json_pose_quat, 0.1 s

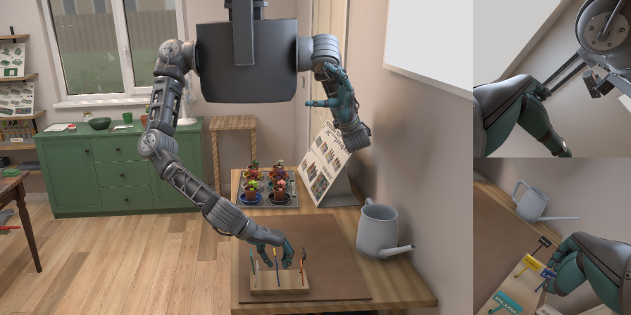R 425 114 1016, -3 20 -98, -20 96 20, 24, tips 15 28 124, 21 67 125, 4 66 125, -13 66 122. L 234 227 1481, 34 -84 42, -1 -45 -89, 96, tips 15 12 123, 21 -106 124, 4 -106 125, -13 -107 122. Base. Camera 1347 162 1688, -92 -15 -36, -14 99 -4
{"right": {"position": [0.425, 0.114, 1.016], "rotation": [0.006, 0.101, -0.990, -0.099], "gripper": 0.024, "thumb": [0.015, 0.028, 0.124], "index": [0.021, 0.067, 0.125], "middle": [0.004, 0.066, 0.125], "ring": [-0.013, 0.066, 0.122]}, "left": {"position": [0.234, 0.227, 1.481], "rotation": [0.088, -0.151, 0.517, -0.838], "gripper": 0.096, "thumb": [0.015, 0.012, 0.123], "index": [0.021, -0.106, 0.124], "middle": [0.004, -0.106, 0.125], "ring": [-0.013, -0.107, 0.122]}, "base": [0.000, 0.000, 0.000]}

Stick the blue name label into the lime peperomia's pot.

{"right": {"gripper": 0.014, "thumb": [0.015, 0.032, 0.124], "index": [0.021, 0.063, 0.125], "middle": [0.004, 0.062, 0.125], "ring": [-0.013, 0.061, 0.122]}}
